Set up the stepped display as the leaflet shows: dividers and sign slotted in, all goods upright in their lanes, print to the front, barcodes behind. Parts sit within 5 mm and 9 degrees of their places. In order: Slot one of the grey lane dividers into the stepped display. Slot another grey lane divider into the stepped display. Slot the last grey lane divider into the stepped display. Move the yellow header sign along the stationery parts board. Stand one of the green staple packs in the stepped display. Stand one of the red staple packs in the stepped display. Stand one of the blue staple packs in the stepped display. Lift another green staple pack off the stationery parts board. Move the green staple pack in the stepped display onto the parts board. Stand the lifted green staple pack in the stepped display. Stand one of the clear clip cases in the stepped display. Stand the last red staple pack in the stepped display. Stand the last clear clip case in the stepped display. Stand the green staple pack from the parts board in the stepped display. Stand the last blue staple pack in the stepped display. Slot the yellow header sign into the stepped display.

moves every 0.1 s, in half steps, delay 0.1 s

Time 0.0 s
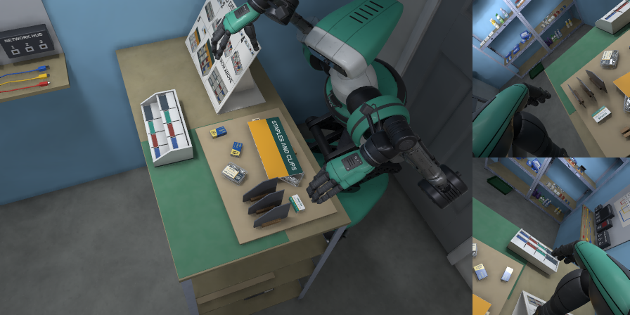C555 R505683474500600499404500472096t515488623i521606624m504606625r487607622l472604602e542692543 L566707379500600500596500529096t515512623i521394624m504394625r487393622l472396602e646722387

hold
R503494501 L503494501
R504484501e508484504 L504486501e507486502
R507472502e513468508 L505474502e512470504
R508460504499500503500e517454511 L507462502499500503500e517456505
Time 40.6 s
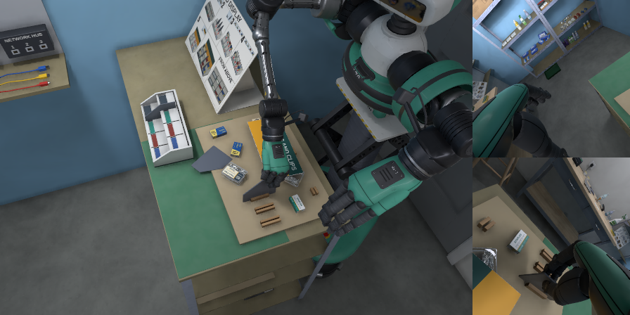C555 R532743403478597490534498406000t515538624i525552625m506552624r490540562l479540556e524663507 L556650335500600500594500534096t515512623i521394624m504394625r487393622l472396602e651645357

hold
R500486500i497491496r500501497l500500498
R500464500
R500436500
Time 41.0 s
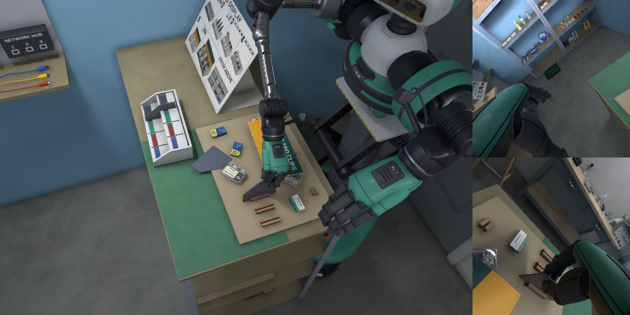C555 R532742403478597490534498406000t515538624i524551626m506552624r490540559l479540554e524663507 L556650335500600500594500534096t515512623i521394624m504394625r487393622l472396602e651645357

R500410500r499501498l500501499e506462517
R492402507e505460526
R479410518e502470535
R453436536r500502499l500501499
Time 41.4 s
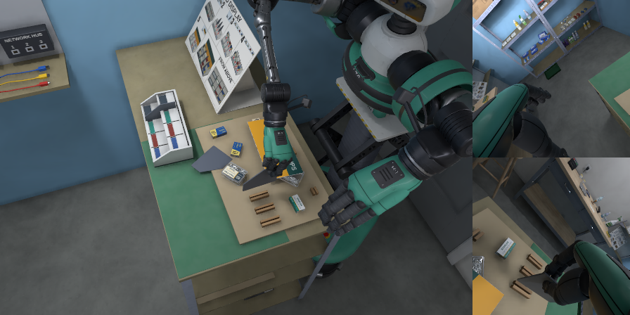C555 R531725403478597489534497406000t515538624i523551625m506552624r490541557l479540552e525656511 L556650335500600500594500534096t515512623i521394624m504394625r487393622l472396602e651644357

R428464553500502500500
R410486568
R403496575502502499500e494524566
R401500575502504499500e495520559
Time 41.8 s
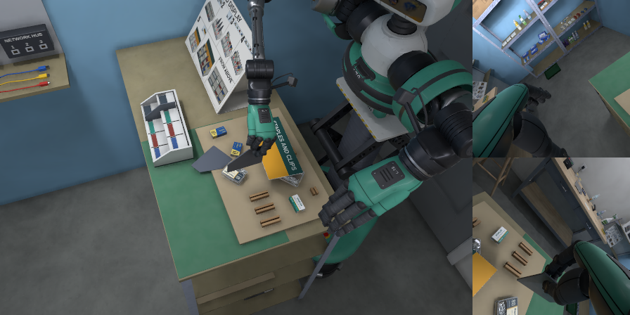C555 R515716415478597490533497406000t515538624i523551625m506552624r490543556l478541551e523659527 L556650335500600500594500534096t515512623i521394624m504394625r487393622l472396602e651644357

R403498573
R403500573503502501500
R401498575503502501500
R401498575e502520529
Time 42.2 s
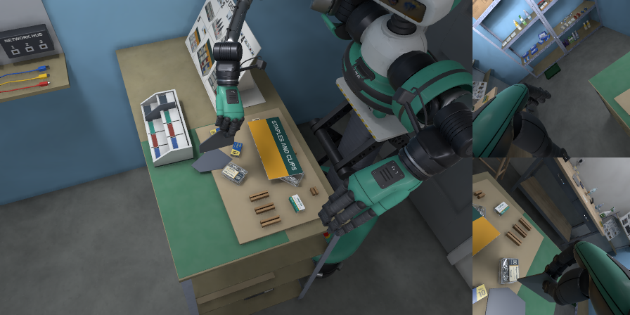C555 R494716431478597491532498405000t515538624i523551625m506552624r490543556l478541551e523665538 L556650335500600500594500534096t515512623i521394624m504394625r487393622l472396602e651645357

R401498575501504502500e501512521
R403498573e500512511
R401498575503504501500e499516504
R406500571e498514494
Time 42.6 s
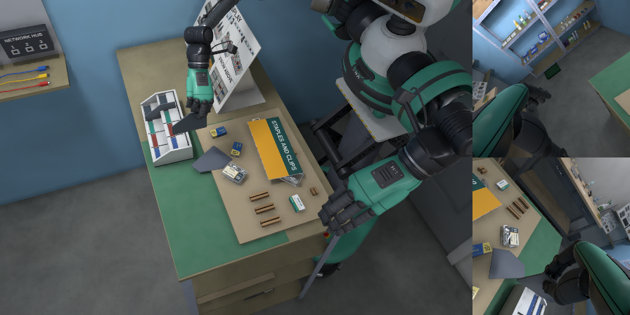C555 R476716445477597491530499405000t515538624i523551625m506552624r490543556l478541551e524667541 L556651335500600500594500534096t515512623i521394624m504394625r487393622l472396602e651645357

R413510567e493516481
R428518553e495516479
R449536537503502501500
R471540521
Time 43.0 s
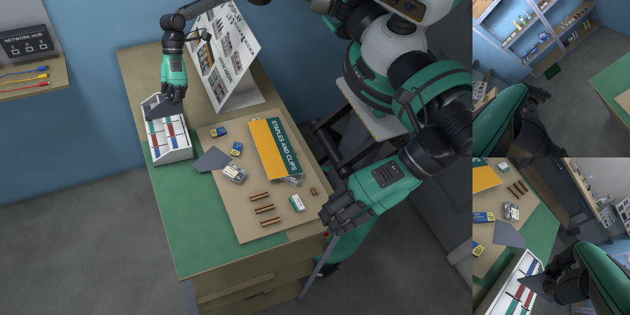C555 R458718459478597492529499404000t515538624i523551625m506552624r490543556l478541551e523671538 L556650335500600500594500534096t515512623i521394624m504394625r487393622l472396602e651645357

R487532511
R495520504
hold
hold
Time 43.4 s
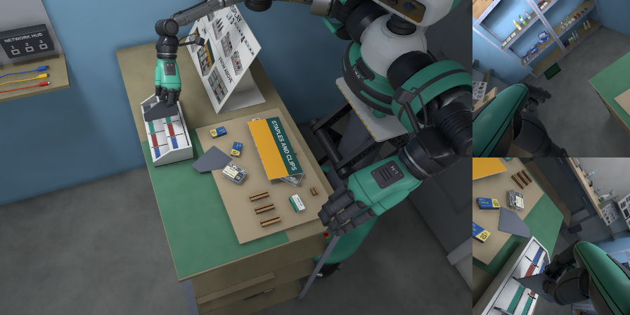C555 R454725462477597493528500404000t515538624i523551625m506552624r490543556l478541551e522674536 L556650335500600500594500534096t515512623i521394624m504394625r487393622l472396602e651645357

hold
hold
hold
Re499490498
Re501476497
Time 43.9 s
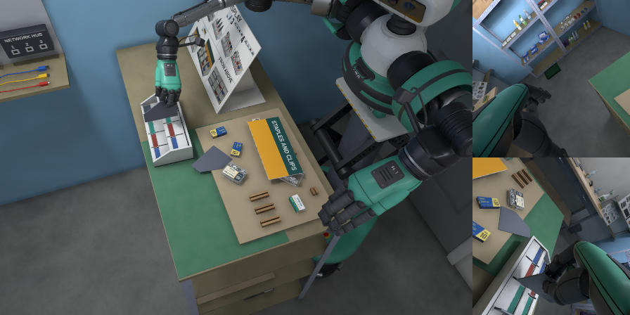C555 R454725462477597493528500404000t515538624i523551625m506552624r490543556l478541551e522674536 L556650335500600500594500534096t515512623i521394624m504394625r487393622l472396602e651645357

Re503468497
Re500474494
Re502476495
R501500502
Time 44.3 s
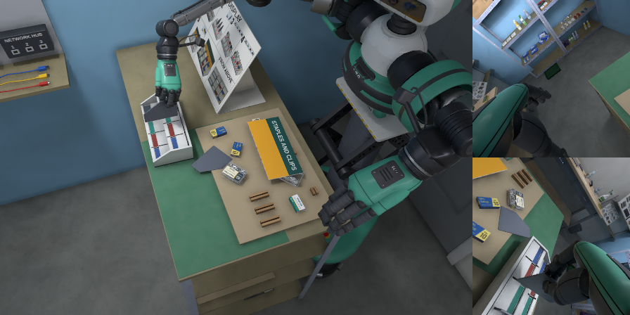C555 R454725462477597493528500404000t515538624i523551625m506552624r490543556l478541551e522669535 L556650335500600500594500534096t515512623i521394624m504394625r487393622l472396602e651644357

hold
hold
R499508498497502497500
R499514498492504496500m500495498
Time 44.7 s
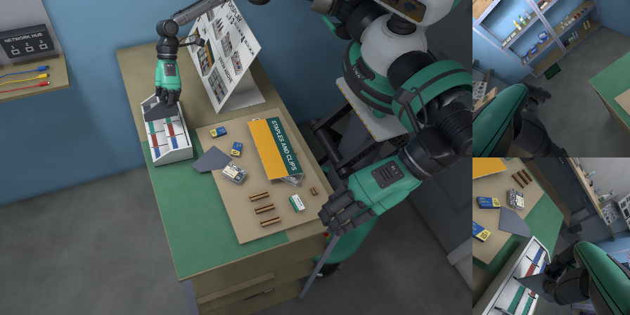C555 R454725462477597493528500404000t515538624i523551625m506552624r490543556l478541551e522667535 L556650335500600500594500534096t515512623i521394624m504394625r487393622l472396602e651645357

R499516496492504496500
R497514499495502498500
R497508499497502499500
hold
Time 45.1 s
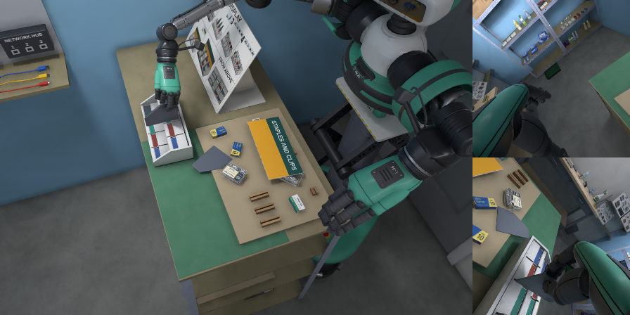C555 R453728461480597489526495404000t515539624i523551625m507553625r490543556l478541551e522670535 L556650335500600500594500534096t515512623i521394624m504394625r487393622l472396602e651645357

hold
hold
R501500502498500501500
R501500502496502501500
R503500501494504502500
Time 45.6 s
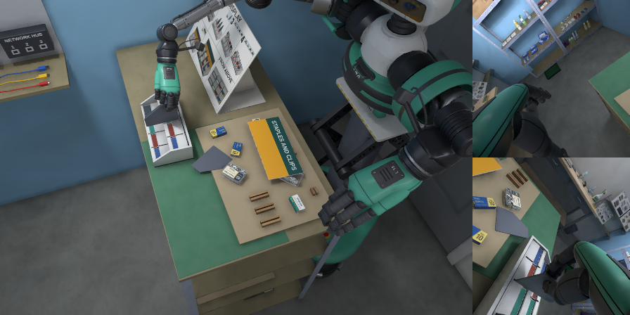C555 R453728461479597489525494403000t515539624i523551625m507553625r490543556l478541551e522671535 L556650335500600500594500534096t515512623i521394624m504394625r487393622l472396602e651645357

R503502501
R500508500
R500512500498500501500
R500512500
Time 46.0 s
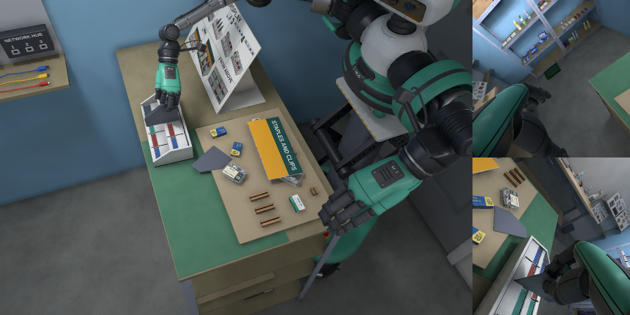C555 R453729461478597487524492403000t515539624i523551625m507553625r490543556l478541551e522671537 L556650335500600500594500534096t515512623i521394624m504394625r487393622l472396602e651645357

R501510502
R503510501
R503510501t503515495m499494497
R502512499
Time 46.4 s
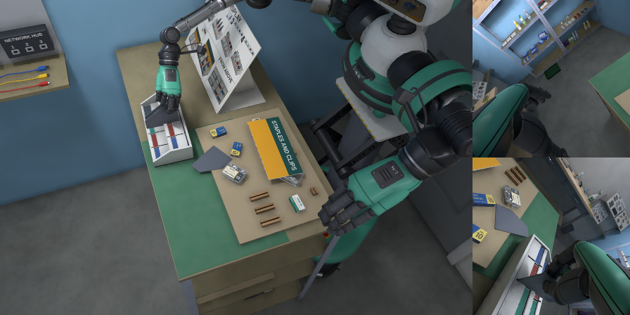C555 R453732461478596486524491403000t515539624i523551625m507553625r490543556l478541551e523673538 L556650335500600500594500534096t515512623i521394624m504394625r487393622l472396602e651645357

R502512499
R503510501
R503510501
R503510501
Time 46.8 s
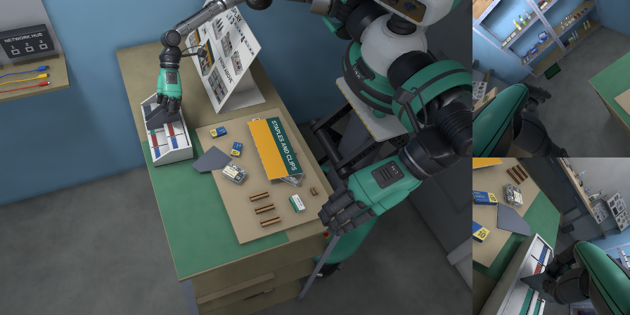C555 R454734461478597486524491403000t515539624i523551625m506553625r490543556l478541551e523674538 L556650335500600500594500534096t515512623i521394624m504394625r487393622l472396602e651645357

R502510499
R502510499
R502512499
R500512500e500514500
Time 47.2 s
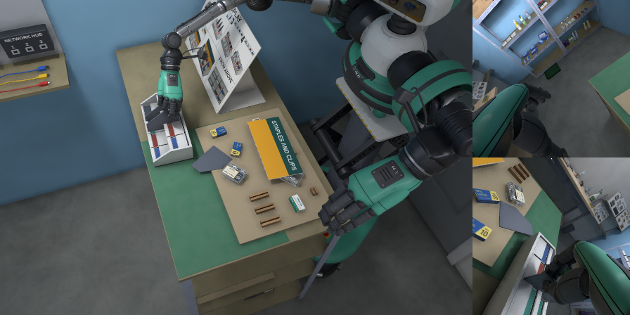C555 R454737461478597486524491403000t515539624i523551625m506553625r490543556l478541551e522675538 L556650335500600500594500534096t515512623i521394624m504394625r487393622l472396602e651645357

R501510502e498518501
R501510502e501514502
R500510500
R500512500
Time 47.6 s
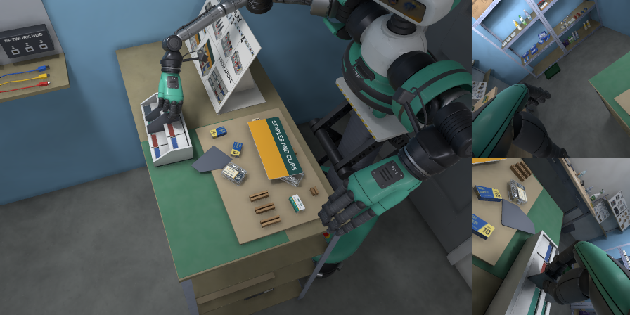C555 R454739462478596486524491403000t515539624i523551625m506553625r490543556l478541551e523678538 L556650335500600500594500534096t515512623i521394624m504394625r487393622l472396602e651645357

R500512500
R500510500
R500510500
R498510501
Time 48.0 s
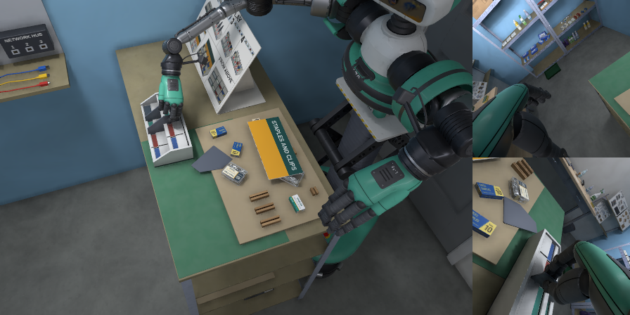C555 R454742461478597486524491403000t515539624i523551625m506553625r490543556l478541551e522679538 L556650335500600500594500534096t515512623i521394624m504394625r487393622l472396602e651645357

R500506500
R500502500
hold
hold
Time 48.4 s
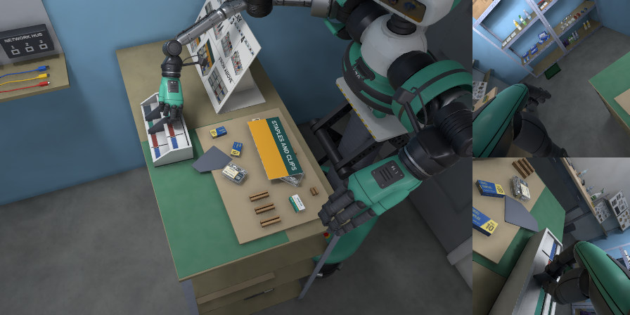C555 R454743461478596486524491403000t515539624i523551625m506553625r490543556l478541551e522680537 L556650335500600500594500534096t515512623i521394624m504394625r487393622l472396602e651645357

hold
Lr500501500
Li501500500m501500500r500518501l500505503
Li502500500r500547490l503533506
Li502500500m502500500r502562461l507560489
Lr503542450l507556459
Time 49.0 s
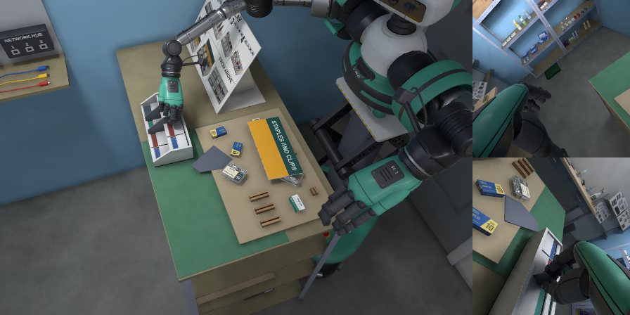C555 R454743461478597486524491403000t515539624i523551625m506553625r490543556l478541551e522680537 L556650335500600500594500534096t515512623i522395624m505394625r487417621l473407608e651645357

Lr502516459l502527455
hold
Ll501499493
Rt503511496i499493497 Lt500498501i500505501m500502500r500500498l501500496
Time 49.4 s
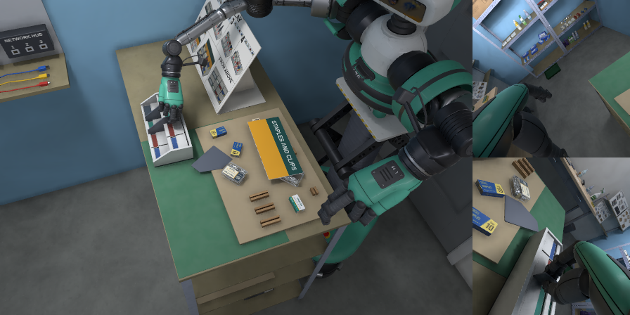C555 R454743461478596486524491403000t515539624i523551625m506553625r490543556l478541551e522680537 L556650335500600500594500534096t515512623i523394624m506394625r490460568l478461564e651645357

Rt501504499i500497499m500498499 Lt500493501i500511501m500508500
Rt500499500i500501500m500501500 Lt500489501i501514501m500512500r500500499
Rt500499500 Lt500488501i501512500m500512500
Rt500499500i500502500m500502500 Lt500488500i500511500m500512500
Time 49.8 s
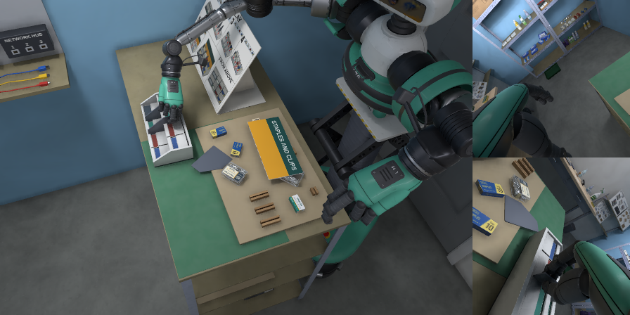C555 R454743461478596486524491403000t515538624i524552625m507553625r490543556l478541551e522680537 L556650335500600500594500534086t515505624i523406626m506402625r490460566l479461560e651645357

Rt500498500i500502500m500502500 Lt500488500i500511500m500512500
Rt500495500i499506500m500506500r500499501l500500501 Lt500488500i500511500m500512500
Rt500493500i500509500m500508500r500498504 Lt500488500i500505500m500512500
Rt500496500i500508500l501498505 Lt500491500i500505500m500505500
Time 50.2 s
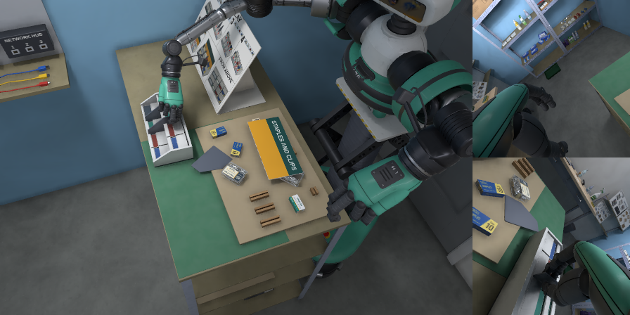C555 R454743461478596486524491403006t515535624i523555625m506557625r490543556l478541551e522680537 L556650335500600500594500534056t515490625i524420626m506417625r490460566l479461560e651645357

Rr500499507l500499503 Lt500497500m500505500
Rr500499505l501498504 Lt500498500
Rr500499504l501498503 Lt500496499i500503499m500504499r500500499
Rr500500502l501499503 L501504502t500499500i500501500m500501500r500499500
